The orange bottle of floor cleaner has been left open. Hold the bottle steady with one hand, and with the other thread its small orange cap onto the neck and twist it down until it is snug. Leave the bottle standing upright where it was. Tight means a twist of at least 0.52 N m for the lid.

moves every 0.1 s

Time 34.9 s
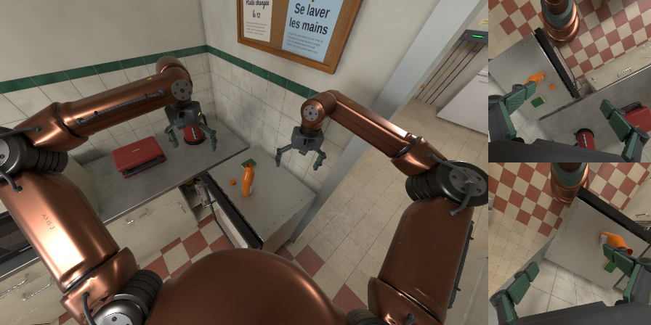C548 R559631361500600500401500513138e622583304 L457610367500600500401500513138e392560307

L500500500500500500460
R498504502501502502500 L502505502500498500460
R495512505501506504500 L505512507500495500460
R490524510502515510500 L512525515500489500460
R486536515503524516500 L519539524500481500460
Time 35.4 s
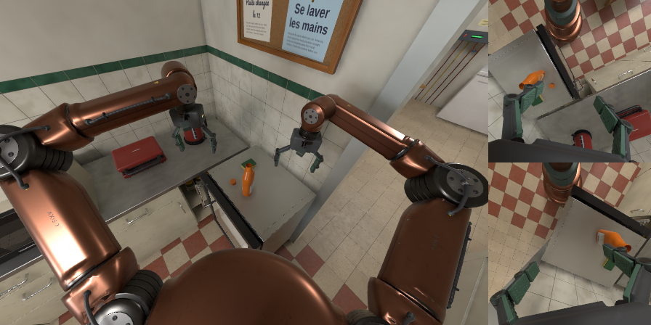C548 R557636363494600502403493522138e623585304 L459615370500600500400500505110e394561309

R483544519503532522500 L524550531500473500460
R482546520502536526500 L527557534500466500468e527510528
R482543519500538529500 L528559536501460500500e530511529
R482540517497538531500 L528560536501455500500e533513530
R482538516494537532500 L527561536501452500500e535515530
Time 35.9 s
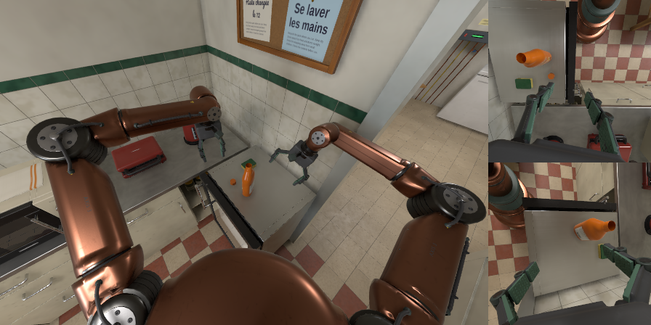C548 R549654371461591514435463566138e633600300 L470638384499600499411499454074e405566321

R483537516491536533500 L527562536501449500500e537517529
R482537516489534534500 L526564535502448500500e538520528
R482537516487532535500 L525565534502448500500e539523527
R481537516484530536500 L523566531502449500500e538527526
R480538516482528537500 L522567529502450499500e537529524
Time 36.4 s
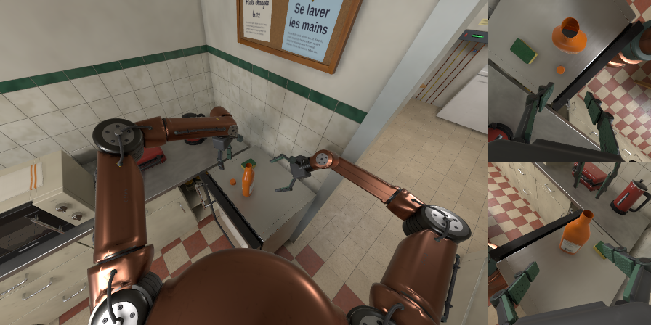C548 R541669377431568524493461592138e640621293 L481665398499600499466499406074e422574333

R478541517480526538500 L520569526502453499500e536532522
R475544518478524538500 L517571522502456499500
R473546518480519535500 L512571517501461500500
R471546517483514528500 L508568512501466500500
R473540514489509519500 L505557508501475500500
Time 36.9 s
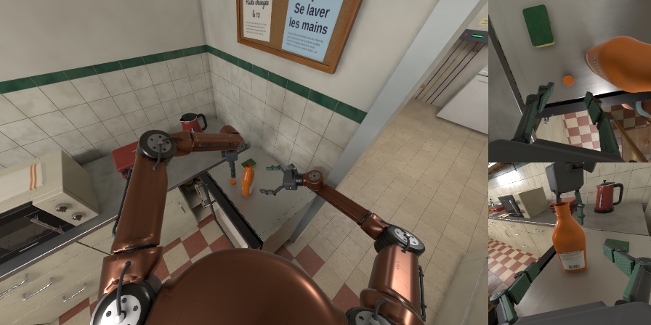C548 R530688384413538531531495595138e635652290 L487695406499600499523499403074e436590342

R478529510 L502542504502483500500
R486517505 L501525501e507510503
L500511499501496499500
R498503500500501500500
hold
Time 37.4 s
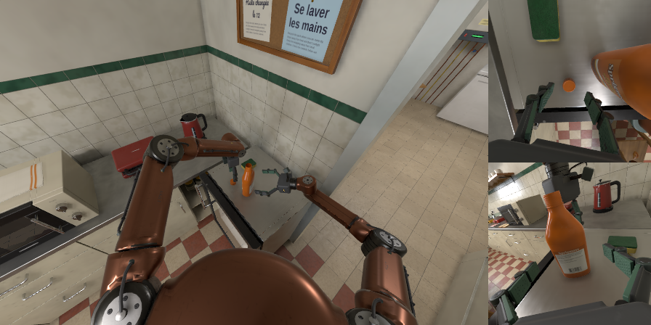C548 R526694387412534532534500594138e628662290 L487703407500600500534500406074e439596343

L500500500500500500500
hold
R500499499
R498500500 L500502500
R489505503 L498511499
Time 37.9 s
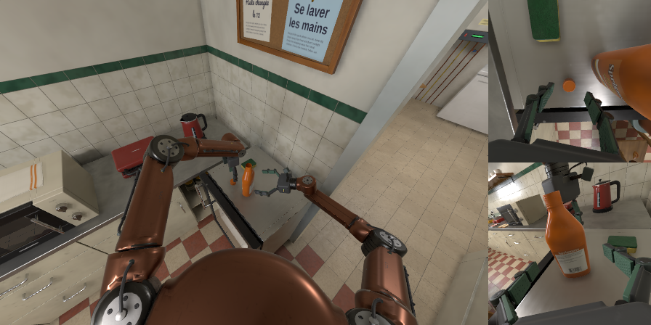C548 R526694387412534533535500594138e628662290 L487704407500600500534500406074e439596343

R478511507500501500496 L497523499500500500497
R466517512 L497536499
R460520514500501500482 L497541500500500500485
R465517512 L498536499
R475513508 L499525500
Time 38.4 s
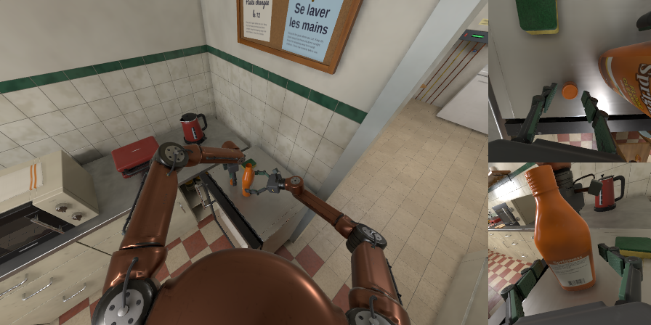C548 R512701391412534533535501594120e619667296 L486718406500600499534499406058e440605345

R487506504 L500513499
L501506499501500500500
L500501500
R500499500500500500460 L500500500501500500460
R500499499500500500460 L499499500500500500460
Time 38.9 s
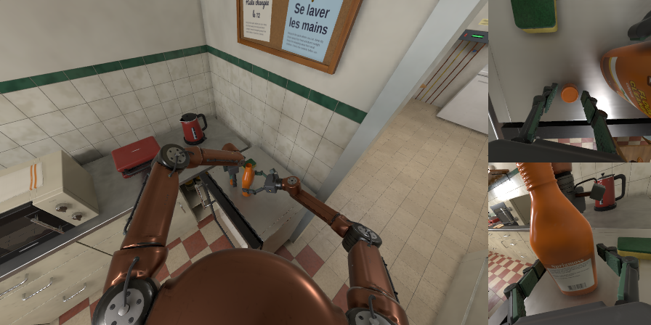C548 R510702392412534533535500594116e616668298 L486720406500600500534500406055e441607345

R500499500500500500460 L500500500500500500460
R500500500500500500460 L500500500500500500460
R500500500500500500460 L500500499500500500460
R500500500500500500460 L500500499500500500490
R500500500500500500490 L500500500500500500490
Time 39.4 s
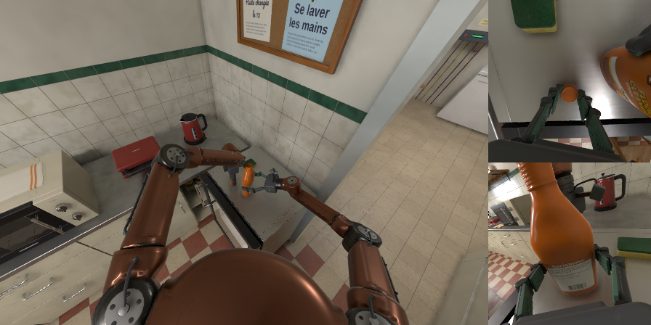C548 R510702392412534533535500594098e616668298 L486720406500600500534500406038e441607345

R500500500500500500490 L500500500500500500490
R500500500500500500490
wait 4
L501490499e502490500
L501478499500501500500
L502457499500504500500
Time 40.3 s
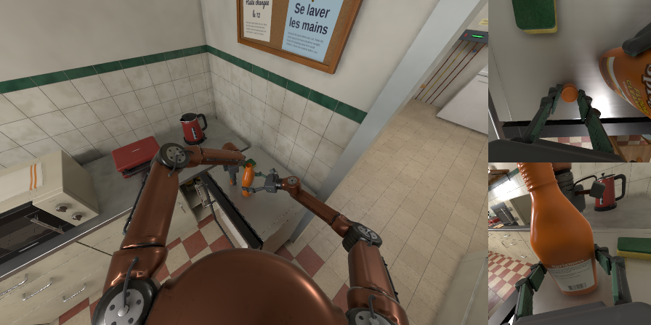C548 R510702392412534533535500594097e616668297 L487718406500600500534500406038e441604345

L502442498500507500500
L503430499500511500500e488459491
L501425499499514500500e490459490
L500423500499517500500e491461489
L499422500499519501500
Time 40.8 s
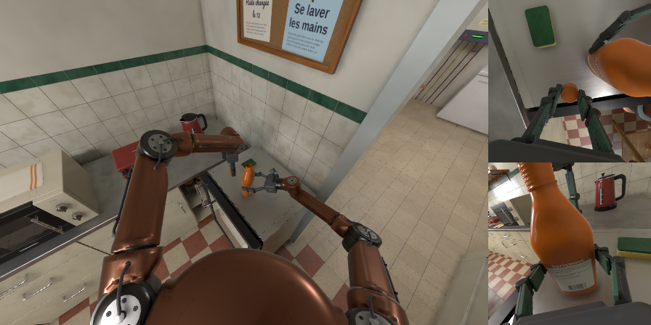C548 R510702392412534533535500594097e616668298 L487690406500600501519501402038e436588341

L499422500499520501500
L499421500499520501500
L502422499499520500500e498471488
L508425495499520500500e504471488
L524438486500520500500
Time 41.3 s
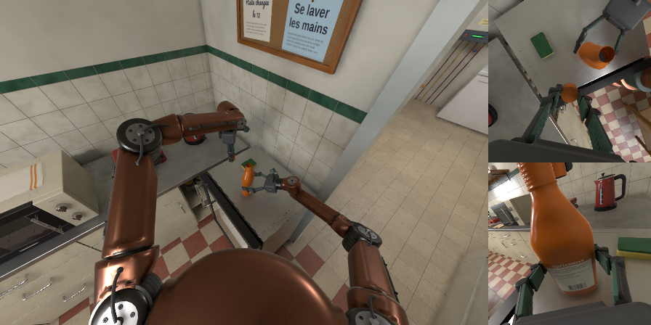C548 R510702392412534533535500594097e616668298 L488658406500600500490500401038e433575336

L540454476500518500500
L552476469500516501500
L554492468499513500500
L544501473499509500500e522495499
L531503481499506499500
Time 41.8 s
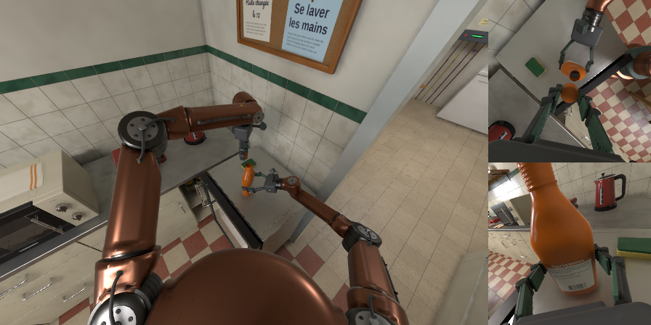C548 R510702392412534533535500594097e616668298 L506647395500600500468500405038e441569334

L516502490
hold
L502501499500500500500
hold
hold
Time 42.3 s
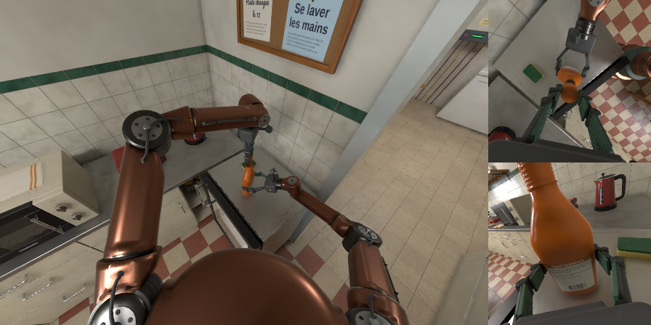C548 R510702392412534533535500594097e616668298 L511647392500600500466500406038e444569334

hold
L501507502495500502500
L503515504490500504500
L504524506485500505500
L505528506484500506500
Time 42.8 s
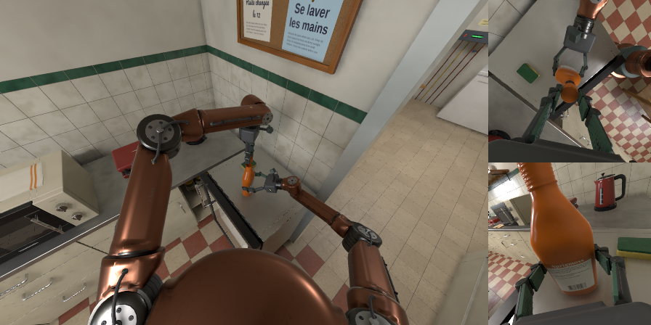C548 R510702392412534533535500594097e616668298 L511651393497600491466490406038e450574337

L503524505487500505500
L502518502490500504500
L499510498
L498505494
L497502492506500498500
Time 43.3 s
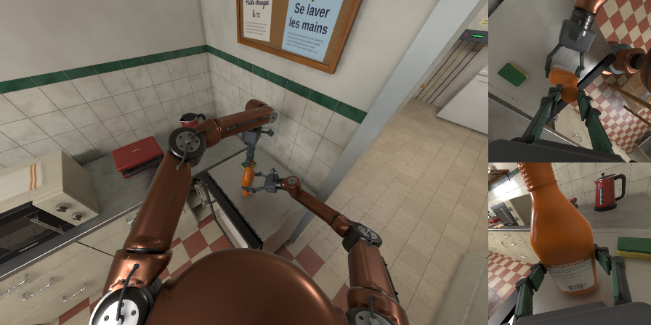C548 R510702392412534533535500594097e616668298 L512658394492597477467476409038e461585340

L497502493513500495500e460470494
L497503494518500493500e451464490
L498505495518500493500e456468488
L499504496513500494500
hold
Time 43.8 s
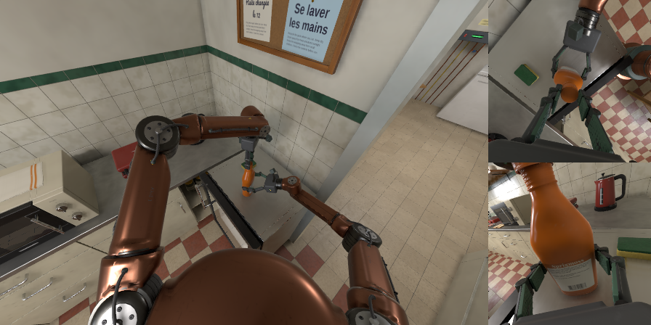C548 R510702392412534533535500594097e616668298 L511660392499600498466498406038e445574337

hold
hold
hold
L500503500
L500507500
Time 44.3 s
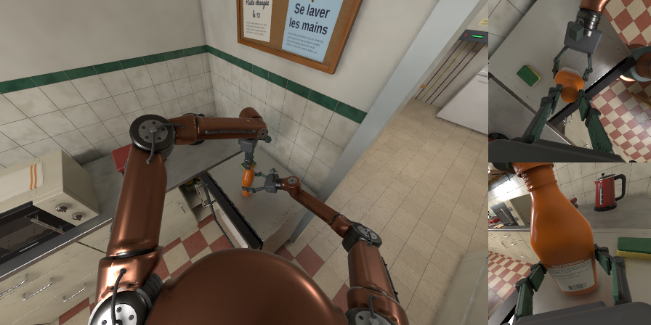C548 R510702392412534533535500594097e616668298 L511661392500600500466500406038e444573336

L500510501
L501509501500504500500
L500506500500523500500
L501504500500545500500e494511504
L500504500500562500500e492515506
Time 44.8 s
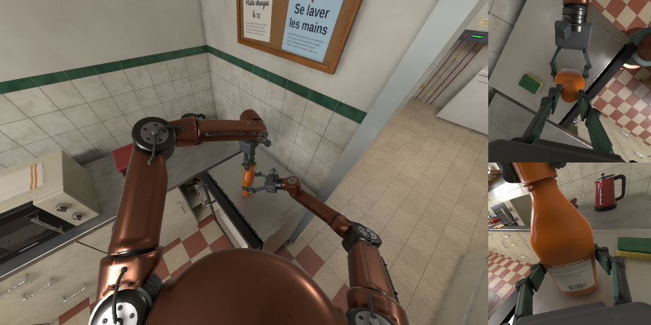C548 R510702392412534533535500593097e616668298 L511663392500600500440500420038e443576338

L500504500500569500500e492515506
L500504500500571500500e491517506
L500504500500571500500e493516506
L500504501500571500500e492516505
L501504501500571499500e493515505
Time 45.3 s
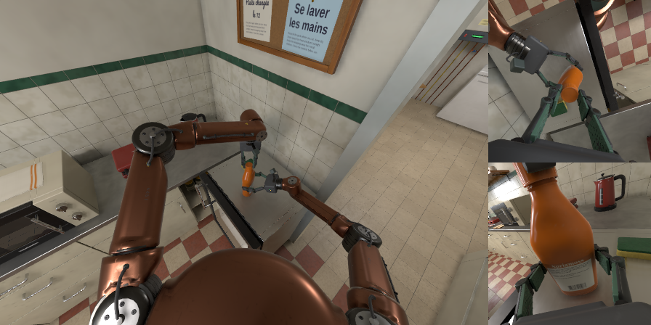C548 R510702392412534533536501593097e616668298 L511663392499600500400499508038e440582340

L500504501500571499500e493515505
L501504501500571499500e494514504
L501504500500571499500e494514504
L501504500500572499500e494515504
L501504500500572499500e494515504
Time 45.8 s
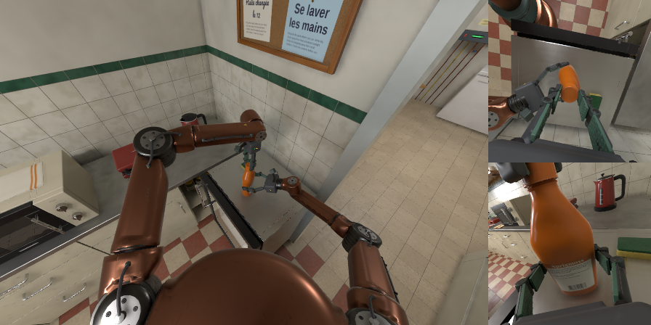C548 R510702392412534533536501593097e616668298 L511663392499600500455499589038e438587341

L501504500499572499500e496515504
L501504500499571499500e496513503
L501505500499571499500e496514503
L501505499499571499500e496514503
L501504499499572500500e498513503
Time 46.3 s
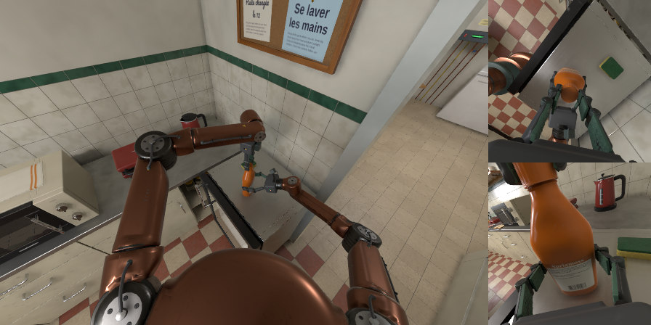C548 R510702392412534533535501594097e616668298 L511663392500600501553500585038e437591342

L501504499499572500500e498511502
L501505499499572500500e498512502
Re502496502 L501505499499571500500e499512502
L500505499499570500500e499510502
L500504499499565500500
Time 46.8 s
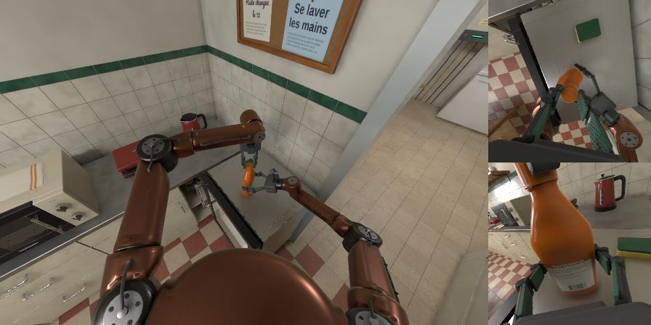C548 R510702392412534533536500593097e616668298 L511663392500600500600500500038e436595343

L500504499499559500500
L500504499500551500500
L500504499500543500500
L500504500500529500500
hold
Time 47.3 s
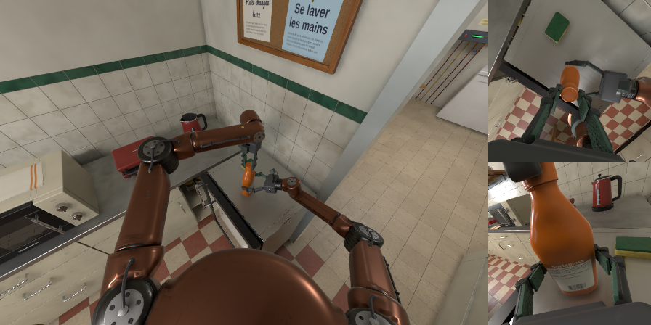C548 R510702393413534536538500592097e617667297 L511663392500600500584500445038e435598344

hold
hold
hold
R499500499500497500516 L501504499500504500516
hold
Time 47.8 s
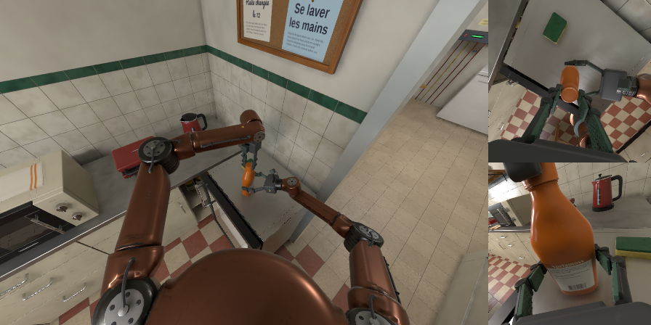C548 R510702392413534535537500593101e617667297 L511664392500600500582500443041e435598344

hold
hold
hold
hold
R504498499500500500514 L499495500500500500515
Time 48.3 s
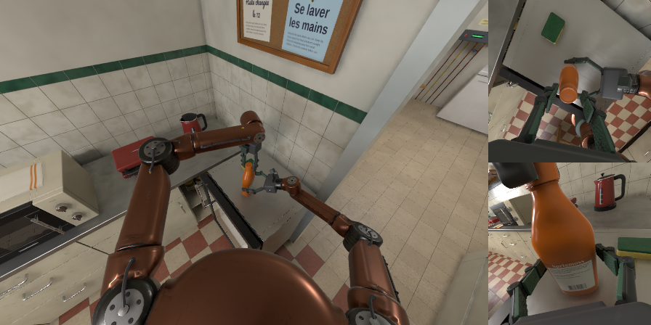C548 R510702392412534533536500593114e616667298 L511664392500600500581500441054e435599344

R509495497 L499487500
R517490493500500500524 L499473500500500500525e502483497
R525484489 L500459499
R531481487 L500449499500500500523
R533479487 L500446499
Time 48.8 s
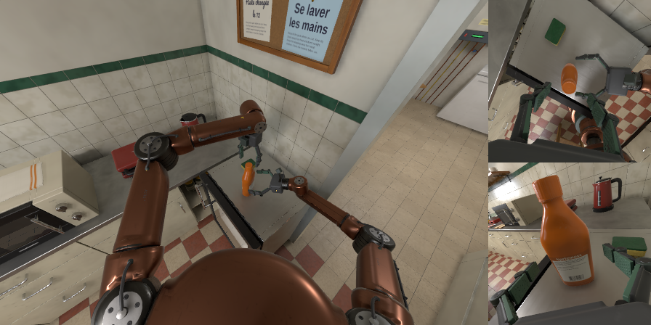C548 R519697389412535534536500593138e623664294 L511651392500600500581500441091e436593342

R529481488 L500452499500500500518
R523485491 L500463500
R515491494 L500476500
hold
R502498499
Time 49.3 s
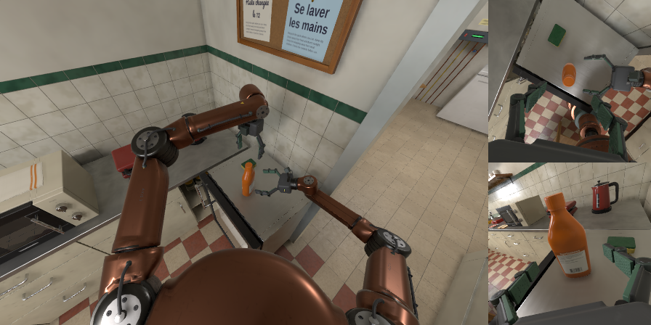C548 R526692386412534534536500593138e630660290 L511638392500600500581500441105e438586341

hold
hold
hold
hold
hold
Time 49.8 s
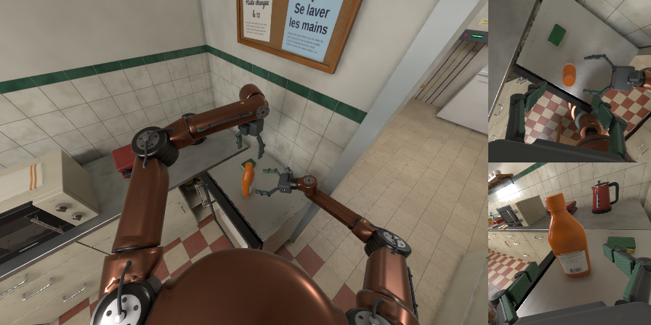C548 R526692386412534533536500593138e630660290 L511638392500600500581500441105e438586341

hold
hold
hold
hold
hold
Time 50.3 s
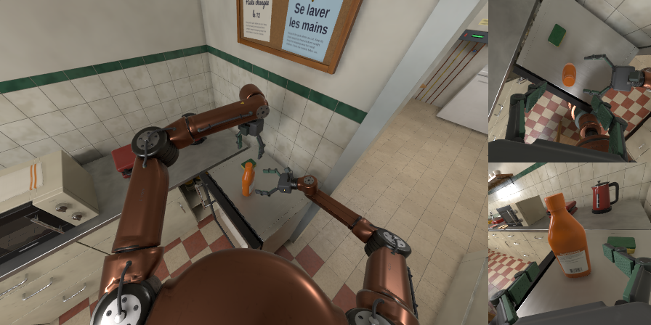C548 R527692386412534533536500593138e630660290 L511638392500600500581500441105e438586341

done
